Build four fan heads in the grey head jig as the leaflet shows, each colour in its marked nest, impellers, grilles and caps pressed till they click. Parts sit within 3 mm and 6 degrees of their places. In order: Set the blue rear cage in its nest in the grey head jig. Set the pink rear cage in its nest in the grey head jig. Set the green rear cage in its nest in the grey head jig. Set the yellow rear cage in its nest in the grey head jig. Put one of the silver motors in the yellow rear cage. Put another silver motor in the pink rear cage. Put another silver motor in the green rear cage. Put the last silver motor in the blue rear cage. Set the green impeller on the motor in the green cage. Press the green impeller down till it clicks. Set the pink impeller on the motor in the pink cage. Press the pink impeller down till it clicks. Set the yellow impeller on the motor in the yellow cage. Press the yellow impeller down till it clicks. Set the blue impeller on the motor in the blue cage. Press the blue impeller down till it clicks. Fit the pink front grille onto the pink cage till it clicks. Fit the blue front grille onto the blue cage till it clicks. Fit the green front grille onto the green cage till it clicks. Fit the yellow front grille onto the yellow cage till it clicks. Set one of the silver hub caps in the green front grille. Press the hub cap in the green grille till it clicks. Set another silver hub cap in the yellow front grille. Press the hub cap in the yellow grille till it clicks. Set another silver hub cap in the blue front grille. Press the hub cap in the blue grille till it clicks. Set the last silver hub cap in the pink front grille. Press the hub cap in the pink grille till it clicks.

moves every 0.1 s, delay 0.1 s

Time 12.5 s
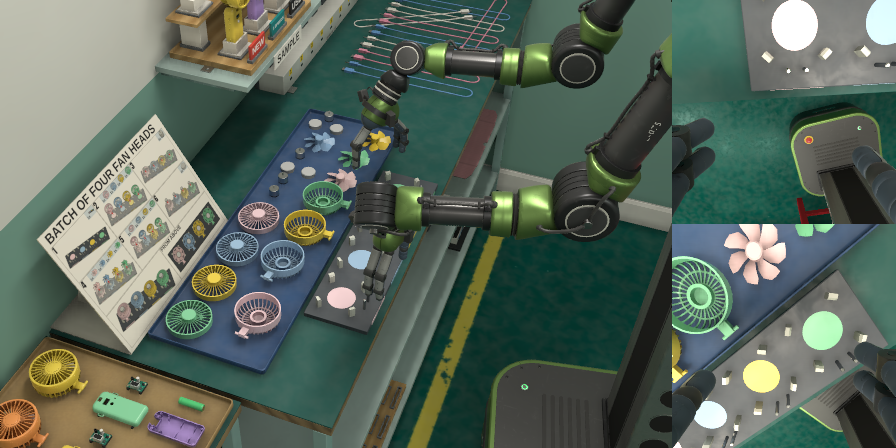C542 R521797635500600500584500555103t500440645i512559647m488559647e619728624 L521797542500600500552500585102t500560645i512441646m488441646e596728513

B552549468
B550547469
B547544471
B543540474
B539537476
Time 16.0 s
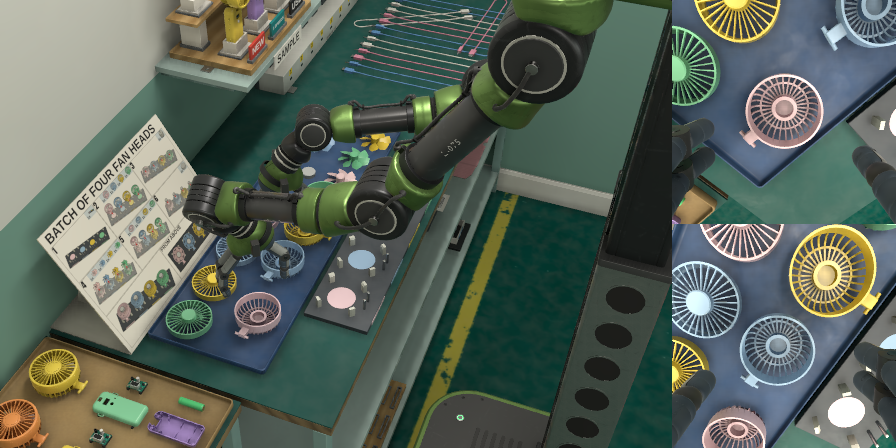C542 R473802583500600500597500525103t500440645i512559647m488559647e575726591 L462802542500600500595500533102t500560645i512441646m488441646e522719507

hold
hold
hold
hold
hold
hold
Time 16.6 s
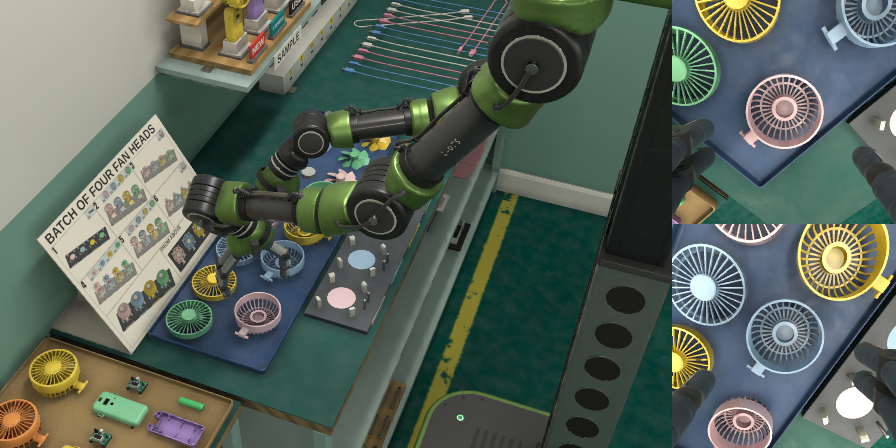C542 R473802581500600500597500524103t500440645i512559647m488559647e574726590 L462802542500600500594500533102t500560645i512441646m488441646e522719507

hold
L501498500
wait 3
L502500500
R501504500e498505500 L502504500e499504501
R501512500e498513500 L502513500e499512501
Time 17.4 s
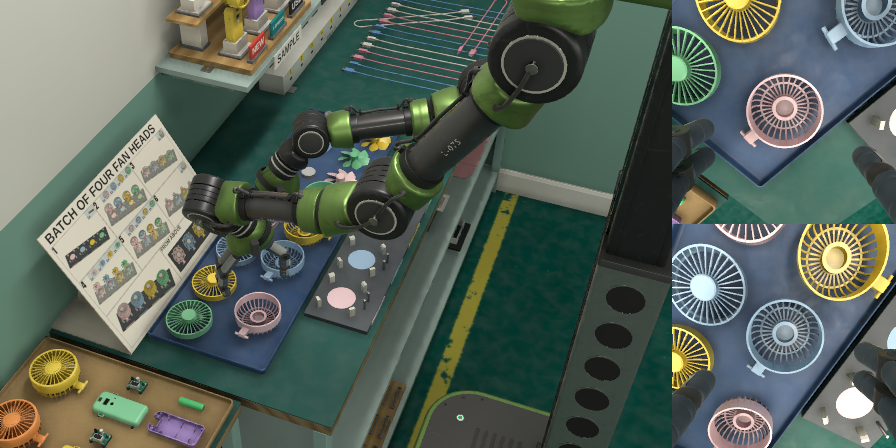C542 R473802581500600500597500524103t500440645i512559647m488559647e574726590 L462802542500600500594500533102t500560645i512441646m488441646e522719507

R501522500e498521500 L501522500e498520501
R501528500e498526500 L501528500e497525501
R501530500e498528500 L500529500e497527501
R501526500e499528500 L501525500e499528501
R501517500e499520500 L501517500e499520500
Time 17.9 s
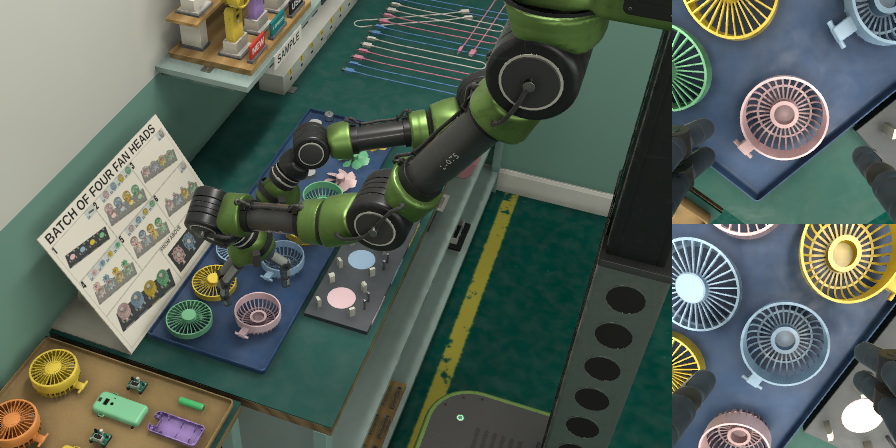C542 R473812581500600500597500524103t500440645i512559647m488559647e574736590 L462811542500600500595500533102t500560645i512441646m488441646e522728507

hold
hold
hold
hold
hold
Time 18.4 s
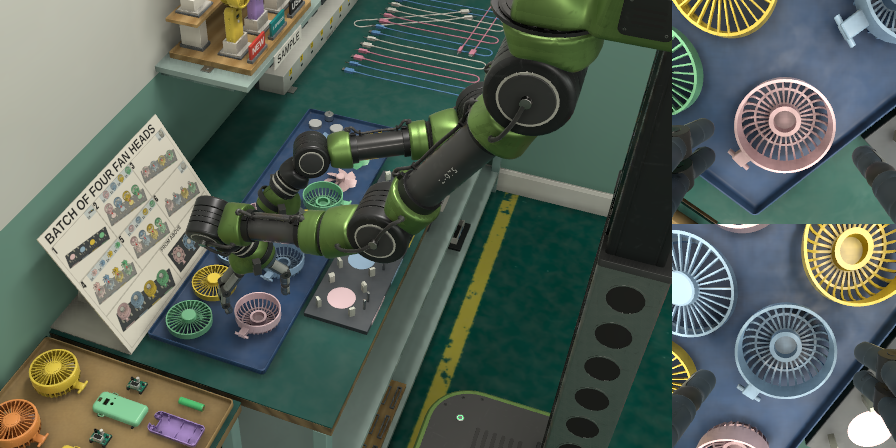C542 R473815581500600500597500524103t500440645i512559647m488559647e574739590 L462814542500600500594500533102t500560645i512441646m488441646e522731507

R501510501500501500500
R502521501
R502526501
R502524500
R502516500
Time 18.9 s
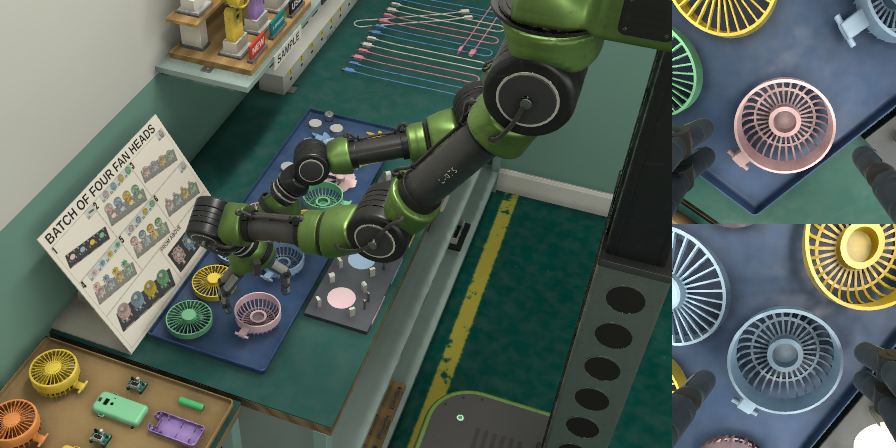C542 R473822581500600500597500524103t500440645i512559647m488559647e572738590 L462814542500600500594500533102t500560645i512441646m488441646e522731507

hold
R501503500
hold
hold
hold
Rt500505500i500497500m500497500
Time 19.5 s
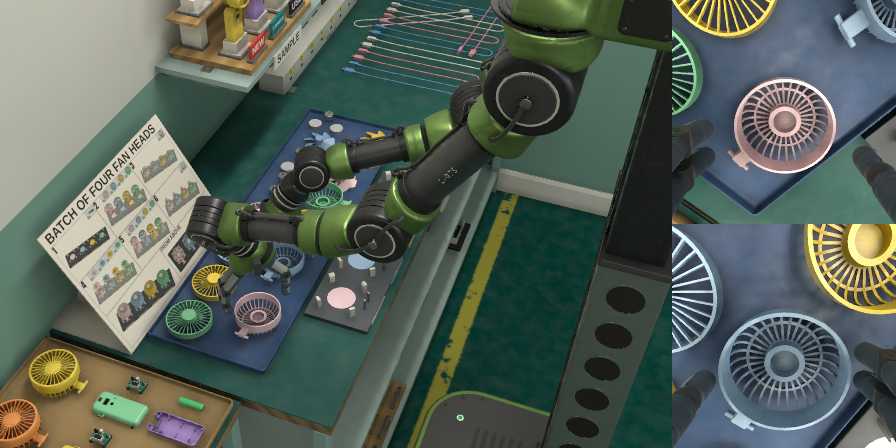C542 R473824581500600500597500524102t500440645i512559647m488559647e571737590 L462815542500600500594500533102t500560645i512441646m488441646e522731507

Ri500496500m500496500
Rt500506500i500496500m500496500
Rt500506500i500496500m500496500
Rt500506500i500495500m500495500
Rt500506500
Rt500501500i500500499m500499500
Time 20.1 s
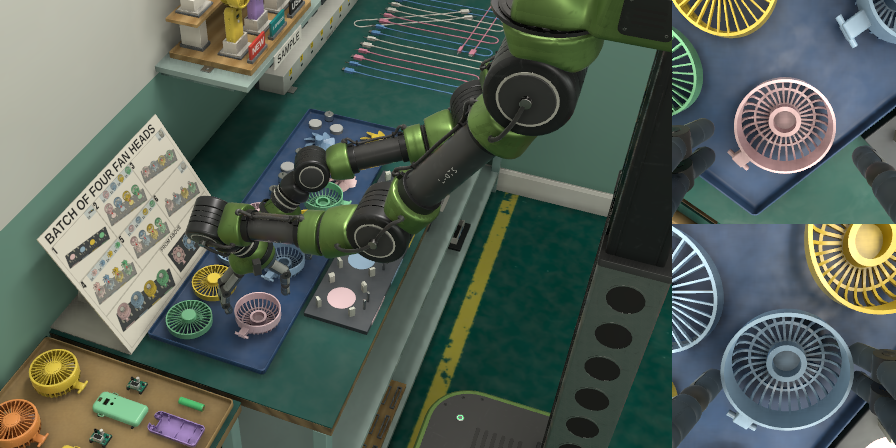C542 R473824581500600500597500524089t500448645i512554647m488554647e571737590 L462814542500600500594500533102t500560645i512441646m488441646e522731507

Rt500505500i500497500m500497500
Rt500510501i500493501m500493501
Rt500513500i500490501m500490501
R501498500
R501492500t500512500i500489501m500489501
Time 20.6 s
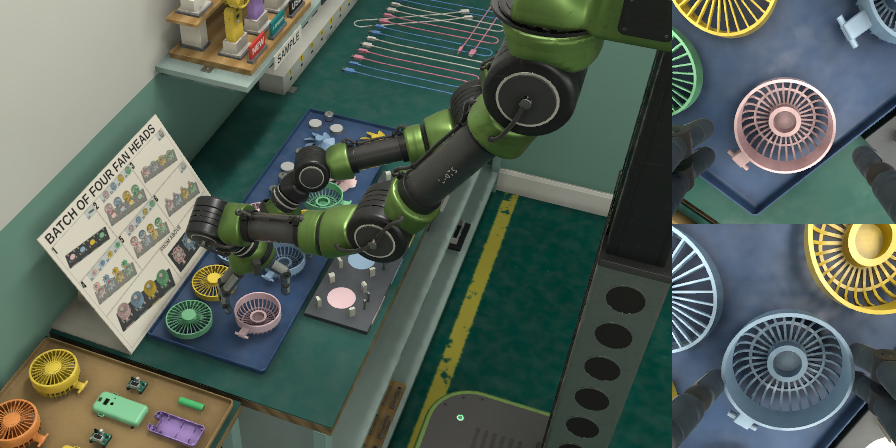C542 R473824581500600500597500524087t500450645i512554647m488554647e571737590 L462815542500600500594500533102t500560645i512441646m488441646e522731507

R502484500500499501500
R508471500500492501500m500489500
R516462501500483500500
R528463503501471500500
R537469503500460500500
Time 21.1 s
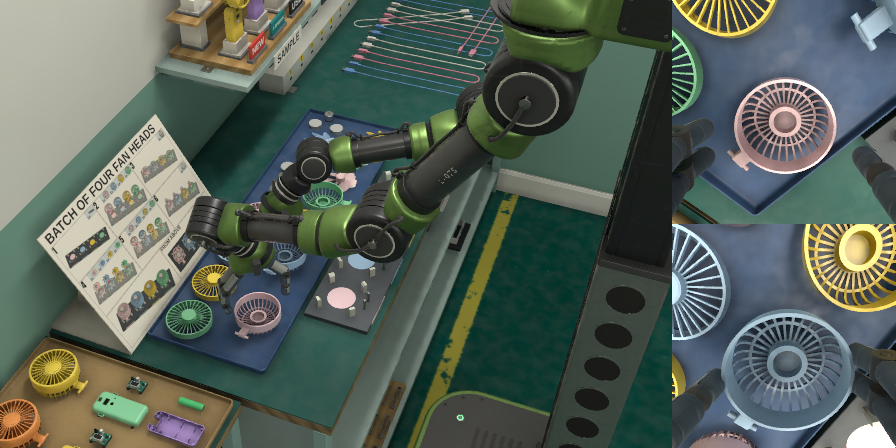C542 R475815581500600500594500533086t500450645i512553647m488554647e578740591 L462815542500600500594500533102t500560645i512441646m488441646e522731507

R542481503500453500500
R544490503499450500500
R544496503499449500500
R545500503499449500500
R545502503500449500500
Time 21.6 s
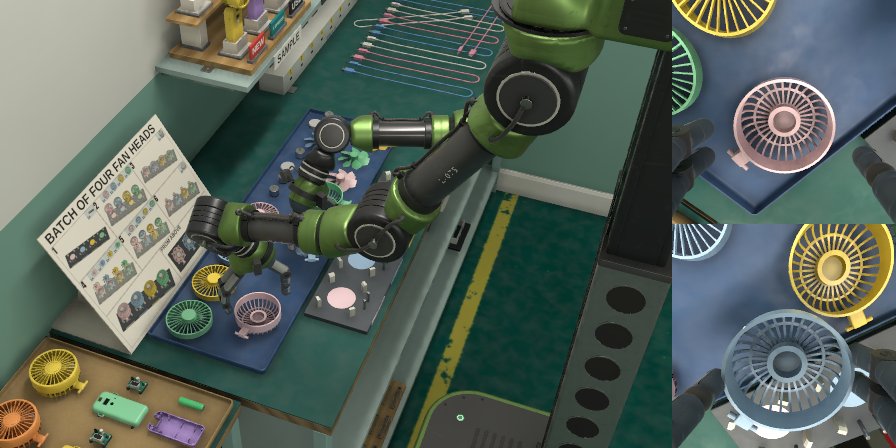C542 R491809583500600501558500581086t500450645i512553647m488554647e588743593 L462814542500600500594500533102t500560645i512441646m488441646e522731507

R545504503500449499500
R546506503500449499500
R544507503499450499500
R540507503499456499500
R533507502499463499500
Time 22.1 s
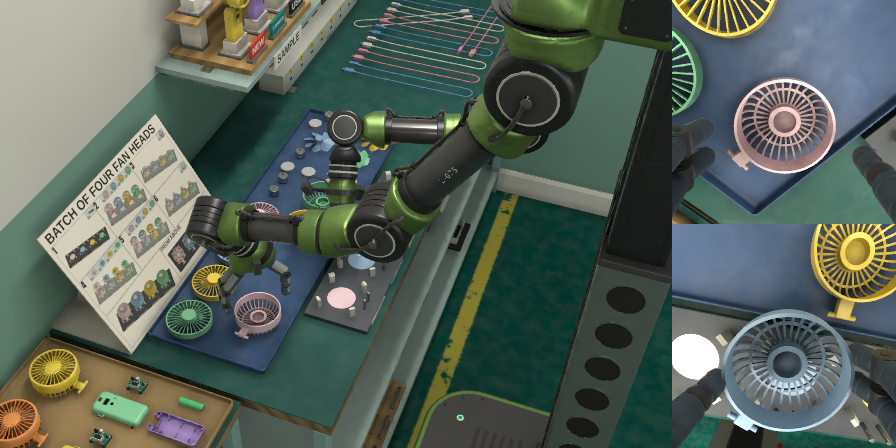C542 R508811584499600501495499600086t500450645i512553647m488554647e594744593 L462814542500600500594500533102t500560645i512441646m488441646e522731507

R525506501500473499500
R518504501500481499500
R511503500500489499500
R506501500500494499500
hold
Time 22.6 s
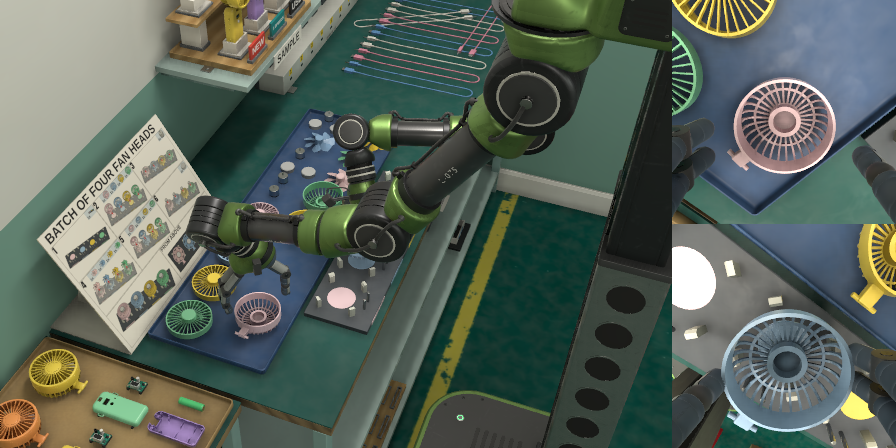C542 R516813585499600500464500593086t500450645i512553647m488554647e595744593 L462814542500600500594500533102t500560645i512441646m488441646e522731507

hold
hold
R501504499 L502510501500501501500
R501509499 L502521502
R500513499 L502527502
